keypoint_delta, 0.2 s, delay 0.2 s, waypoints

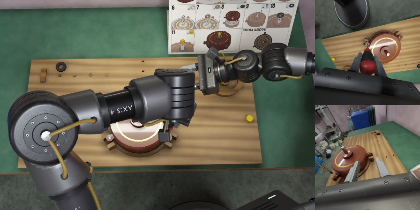R 59 949 455, -92 39 -2, -2 0 100, 46. L 30 851 295, 0 100 0, -91 0 41, 33. Base. Camera 1088, 0 93 37, 100 0 0

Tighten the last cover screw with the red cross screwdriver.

R500500499500500501500500501 L501500502529500487471501516 B500500500
